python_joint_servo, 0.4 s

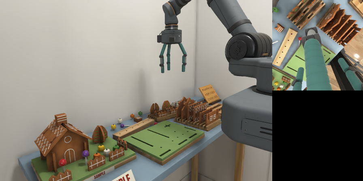R joints 38 -23 26 82 -26 84 -30, 564 -211 294, 2 -3 -100, -16 -99 3, 106. Torso joints 854. Base. Camera -9 572 381, 72 -66 -19, -68 -73 -4
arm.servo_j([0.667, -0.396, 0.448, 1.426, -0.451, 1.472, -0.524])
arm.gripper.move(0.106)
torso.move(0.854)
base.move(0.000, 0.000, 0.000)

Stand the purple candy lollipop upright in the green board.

arm.servo_j([0.520, -0.425, 0.558, 1.537, -0.424, 1.161, 0.072])
arm.gripper.move(0.048)
